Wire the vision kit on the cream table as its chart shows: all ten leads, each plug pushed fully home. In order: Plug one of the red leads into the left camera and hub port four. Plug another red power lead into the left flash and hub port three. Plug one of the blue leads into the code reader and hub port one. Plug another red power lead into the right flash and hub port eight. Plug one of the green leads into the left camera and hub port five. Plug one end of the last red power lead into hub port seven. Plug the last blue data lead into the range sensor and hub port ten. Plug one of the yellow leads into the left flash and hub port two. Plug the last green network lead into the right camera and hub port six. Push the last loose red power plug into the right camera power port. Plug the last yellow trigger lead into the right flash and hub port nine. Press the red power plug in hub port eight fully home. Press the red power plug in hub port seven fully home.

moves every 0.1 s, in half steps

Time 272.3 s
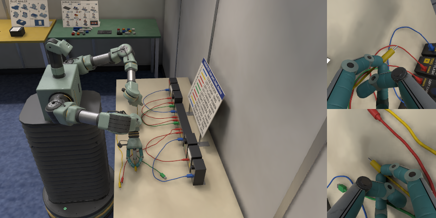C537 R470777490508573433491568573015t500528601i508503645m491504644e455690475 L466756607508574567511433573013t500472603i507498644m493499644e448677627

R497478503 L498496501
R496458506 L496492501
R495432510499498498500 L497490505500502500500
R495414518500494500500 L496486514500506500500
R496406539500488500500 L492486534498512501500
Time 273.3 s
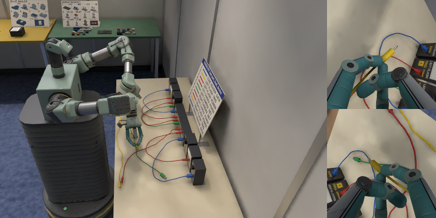C537 R471754507518574435480567571015t500528601i508503645m491504644e454673487 L464752622517575564522434572013t500472603i507498644m493499644e443671643

R507470601501478502500 L485484591499518503500
R505476587501482502500 L487486578498516501500
R506480570501484502500 L489488563500514500500
R503484554500488500500 L491490549500512500500
R503488535
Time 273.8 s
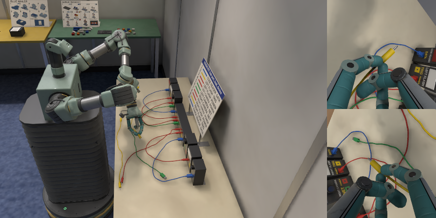C537 R473750525526574438470567568014t500528602i508503645m491504644e456670501 L462750638524576560532435569013t500472603i507498644m493499644e435667659

R500494519502496499500 L497494516
hold
hold
hold
hold
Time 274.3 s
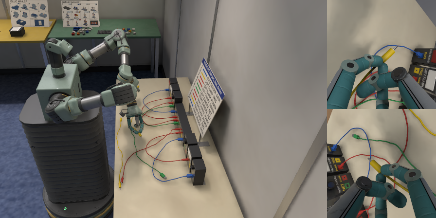C537 R473749527526575439469567568015t500528601i508503645m491504644e457670502 L462749639524576560532435569013t500472603i507498644m493499644e434667661

R497496499
L497498499
R499496496 L497498497
hold
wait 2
R497498499
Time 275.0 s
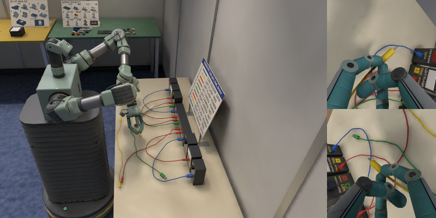C537 R473749526526575439469567568015t500528601i508503645m491504644e456670502 L462749639524576560532435569013t500472603i507498644m493499644e434667661

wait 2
R504502518500494500500 L504500513498506501500
R510504537500488500500 L511504528498510501500
R518510563501480502500 L518508549498518501500
R524512582501474502500 L524514562499524503500
R533516603501468502500 L529516577499530503500
